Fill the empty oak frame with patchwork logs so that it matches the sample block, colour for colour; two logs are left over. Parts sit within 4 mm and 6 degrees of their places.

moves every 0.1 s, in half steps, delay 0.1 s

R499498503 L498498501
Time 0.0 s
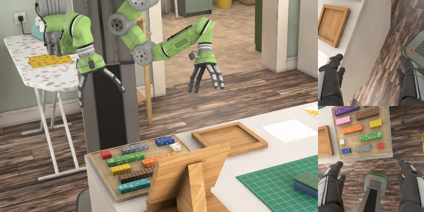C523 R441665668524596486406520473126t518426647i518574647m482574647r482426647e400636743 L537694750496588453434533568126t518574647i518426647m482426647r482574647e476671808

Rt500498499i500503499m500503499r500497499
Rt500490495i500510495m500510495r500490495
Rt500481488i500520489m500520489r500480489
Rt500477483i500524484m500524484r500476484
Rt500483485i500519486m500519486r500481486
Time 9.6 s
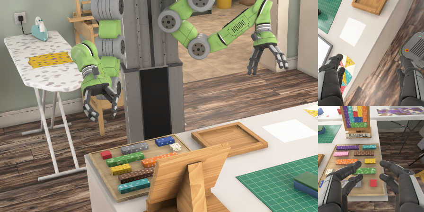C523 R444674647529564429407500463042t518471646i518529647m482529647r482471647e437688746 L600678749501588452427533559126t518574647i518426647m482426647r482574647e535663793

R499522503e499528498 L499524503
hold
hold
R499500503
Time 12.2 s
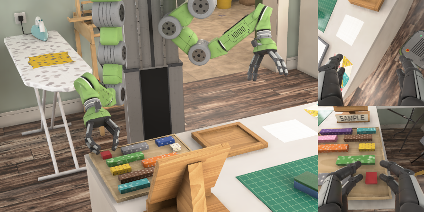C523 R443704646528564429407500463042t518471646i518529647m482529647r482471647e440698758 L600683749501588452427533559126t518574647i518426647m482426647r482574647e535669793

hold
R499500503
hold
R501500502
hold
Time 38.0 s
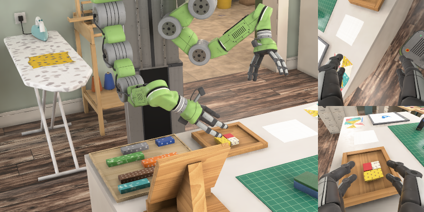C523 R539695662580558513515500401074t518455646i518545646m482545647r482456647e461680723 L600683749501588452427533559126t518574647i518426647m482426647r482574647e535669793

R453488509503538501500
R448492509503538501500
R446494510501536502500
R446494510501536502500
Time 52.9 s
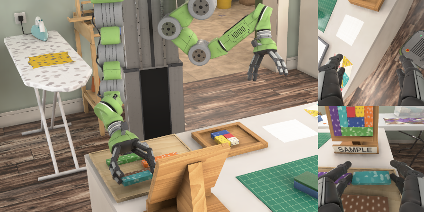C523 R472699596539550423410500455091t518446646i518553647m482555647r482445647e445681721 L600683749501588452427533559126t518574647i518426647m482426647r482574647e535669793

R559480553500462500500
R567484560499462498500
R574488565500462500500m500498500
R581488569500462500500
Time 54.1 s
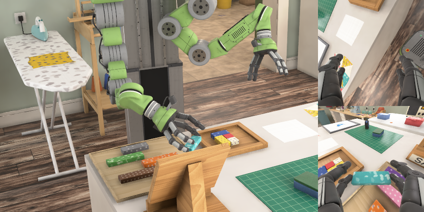C523 R520693637581550469464500407091t518446646i518554647m482554646r482445646e452684728 L600683749501588452427533559126t518574647i518426647m482426647r482574647e535669793

R581502570499466498500r500503501
R580504571500464500500
R579506570500464500500m500497501
R577508566502464499500
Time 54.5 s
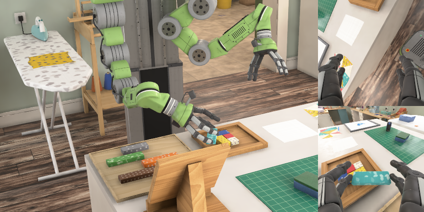C523 R537694652586550489488499401091t518446646i518554647m482554646r482445647e458683729 L600683749501588452427533559126t518574647i518426647m482426647r482574647e535669793

R571508560502462499500
R562510556500462500500r500504500
R552512548500462500500
R541514535500464500500
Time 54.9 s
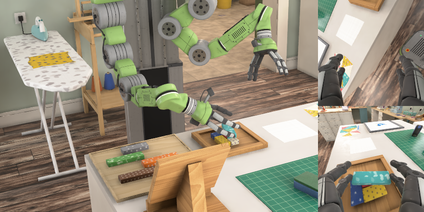C523 R553696665586550512515500401091t518446646i518554647m482554647r482445647e465680725 L600683749501588452427533559126t518574647i518426647m482426647r482574647e535669793

R528514524500466500500m500496500
R515512517500476500500
R505504509500488500500
R500500504
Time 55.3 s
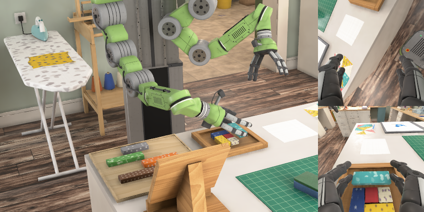C523 R560700672580550532537500407091t518446646i518554647m482554647r482446647e471673719 L600683749501588452427533559126t518574647i518426647m482426647r482574647e535669793

hold
hold
Rm500496500
hold
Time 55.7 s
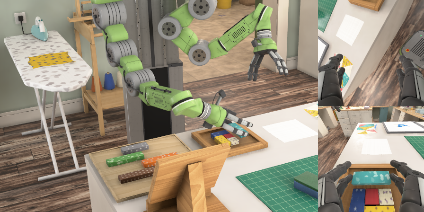C523 R560700672580550533539500408091t518446646i518554647m482554647r482446647e472673718 L600683749501588452427533559126t518574647i518426647m482426647r482574647e535669793

L498498501
hold
hold
R496498502r500504500
R495498503
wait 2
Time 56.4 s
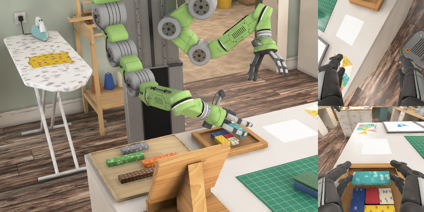C523 R560700672580550533539500408091t518446646i518554647m482554646r482446646e472673718 L600683749501588452427533559126t518574647i518426647m482426647r482574647e535669793

R498498501
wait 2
R497508499500502500500
R497518499
R496520500500502500500
R495516498m500495500
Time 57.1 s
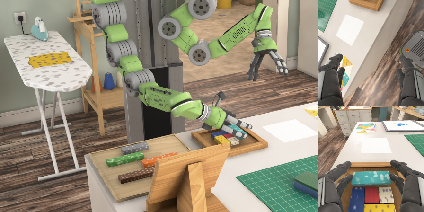C523 R559702672580550533538500407091t518446646i518554647m482554646r482446646e471673719 L600683749501588452427533559126t518574647i518426647m482426647r482574647e535669793

R493512499
R496506500
R496504502m500496501
Rr500505501
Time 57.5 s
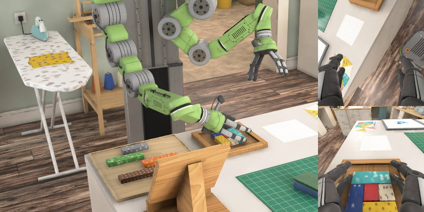C523 R559705671580550532537500407091t518446646i518554647m482554646r482445646e471674719 L600683749501588452427533559126t518574647i518426647m482426647r482574647e535669793

hold
hold
Rt500494501i500506500m500502501r500499501
R498500501t500493501i500507500m500504501r500496501
Rt500495500m500505501r500495501
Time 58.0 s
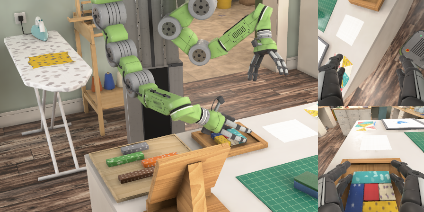C523 R559705671580550532537500407098t518443647i518557647m482556647r482445647e471674719 L600683749501588452427533559126t518574647i518426647m482426647r482574647e535669793

R499498503m500504500r500496500
R499484503m500503499r500497499
R496470502t500499500
R492462497500508500500m500501499
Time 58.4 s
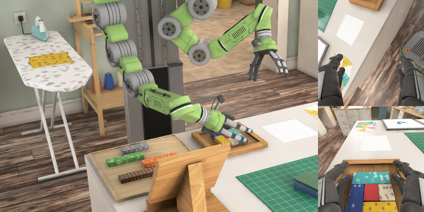C523 R559703671580550532537500407105t518440647i518560647m482560647r482440647e471674719 L600683749501588452427533559126t518574647i518426647m482426647r482574647e535669793

R486462494500516500500e483518515
R477468487500526500500e477528525
R472474481500532500500e474532532
R465476475500536500500e472528533
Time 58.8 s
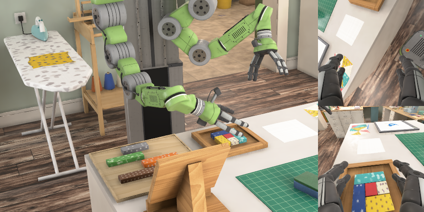C523 R556696668584551520524500403106t518439647i518560647m482561647r482439647e468677722 L600683749501588452427533559126t518574647i518426647m482426647r482574647e535669793

R459480469502538499500e471526531
R455484465502538499500e472522528
R451488462500536500500e474520524
R448490460498536501500e475516522
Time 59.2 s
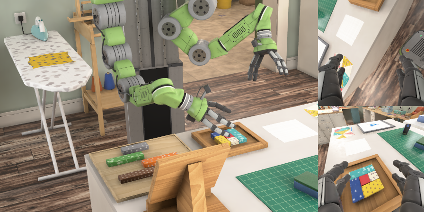C523 R547693661586551497496501400106t518439647i518560647m482561647r482439647e462682729 L600683749501588452427533559126t518574647i518426647m482426647r482574647e535669793

R446492456501538502500e479514520
R444494452501538502500e480512517
R444496452500538500500e481510516
R443498451500538500500e483510515
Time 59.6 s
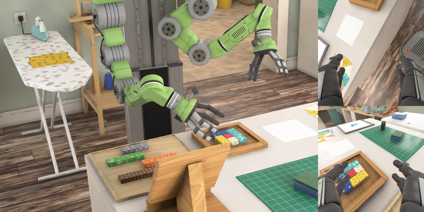C523 R535692650582552474469501405106t518439647i518560647m482561647r482439647e458685733 L600683749501588452427533559126t518574647i518426647m482426647r482574647e535669793

R444500452498538501500e487508514
R444504452499538503500e489508513
R445504454499538503500e491506509
R448506457500538500500e494506510
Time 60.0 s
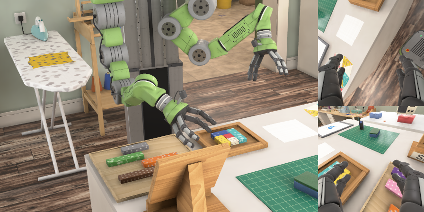C523 R523692638571552453444501417106t518439647i518560647m482561647r482439647e455687736 L600683749501588452427533559126t518574647i518426647m482426647r482574647e535669793

R452508459500538500500e496506509
R458510463501538502500e500504509
R463512467499538503500e502504508
R468512474499538503500e505504509
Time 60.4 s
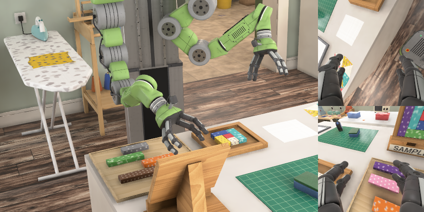C523 R513694629556553436424501435106t518439647i518560647m482561647r482439647e454688737 L600683749501588452427533559126t518574647i518426647m482426647r482574647e535669793

R476514479501538502500e509504509
R483516484500536500500e511504508
R488516490498532501500e511504508
R494512497499520503500e507502505
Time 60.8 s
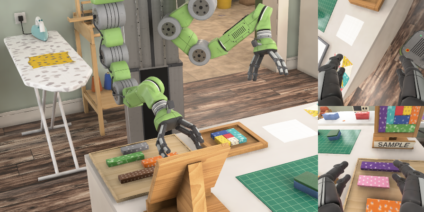C523 R508697624537553424410501457106t518439647i518560647m482561647r482439647e456689739 L600683749501588452427533559126t518574647i518426647m482426647r482574647e535669793

Re503500501
R498500501500502500500
hold
hold
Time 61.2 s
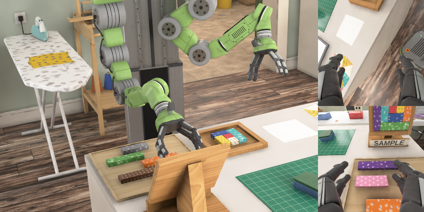C523 R507698623532553422407500463106t518439647i518560647m482561647r482439647e457689739 L600683749501588452427533559126t518574647i518426647m482426647r482574647e535669793

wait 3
R501500502
hold
R499498503
hold
hold
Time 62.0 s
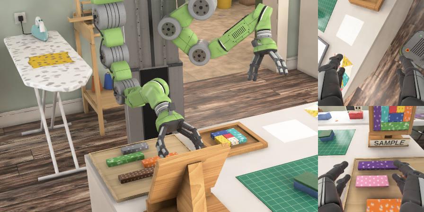C523 R507698624532553422407500463106t518439647i518560647m482561647r482439647e457689739 L600683749501588452427533559126t518574647i518426647m482426647r482574647e535669793

R496516502e495492507
R496532502e494496510
R496534502e494502510
R498528501e497506504
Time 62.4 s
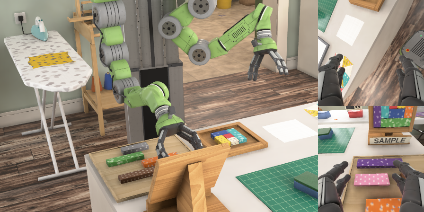C523 R507703624531554422407500463106t518439647i518560647m482561647r482439647e456688741 L600683749501588452427533559126t518574647i518426647m482426647r482574647e535669793

R498516501e499504503
Re500502500
hold
R499498503
hold
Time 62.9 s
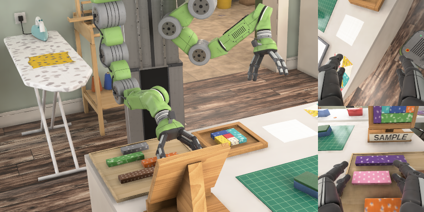C523 R507706624532553422407500463106t518439647i518560647m482561647r482439647e456689741 L600683749501588452427533559126t518574647i518426647m482426647r482574647e535669793

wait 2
Rt500506500i500496500m500495500r500505500
hold
Ri500496500m500495500r500505500
Ri500496500m500496500r500504500
